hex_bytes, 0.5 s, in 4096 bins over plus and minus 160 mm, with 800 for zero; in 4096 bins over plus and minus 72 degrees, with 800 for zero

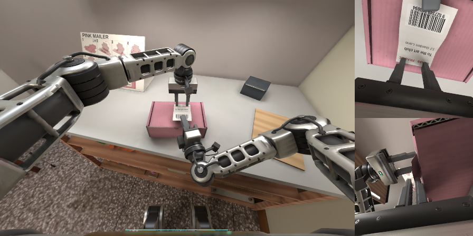R 23 358 306, -23 0 97, 0 100 0, 8. L 22 364 412, 0 100 3, -100 0 2, 36. Base. Head 0 49. Camera 456, 0 75 66, 100 0 0

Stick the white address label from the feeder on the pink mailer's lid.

7FE7F2638803806802EA6800800800800800800AC3800800800800800
